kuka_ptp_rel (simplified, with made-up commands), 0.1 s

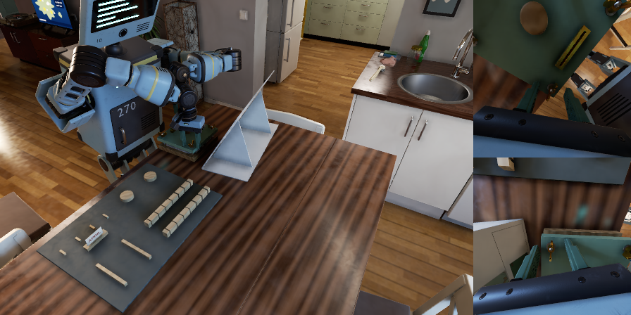R joints 141 4 -132 96 -45 58 130, 428 -28 75, -1 -1 -100, -93 -36 1, 47. L joints 103 33 -80 135 100 -96 -140, 269 102 79, -1 -1 -100, -89 -45 1, 47. Torso joints 505. Base. Camera 1129 -713 780, -45 64 -63, 82 57 0

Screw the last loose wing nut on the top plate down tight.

R: PTP_REL {A1 -1.51, A2 1.36, A3 1.99, A4 -0.04, A5 -2.39, A6 1.48, A7 -10.00}
L: PTP_REL {A1 0.59, A2 0.02, A3 -0.36, A4 0.19, A5 -0.10, A6 0.25, A7 11.33}
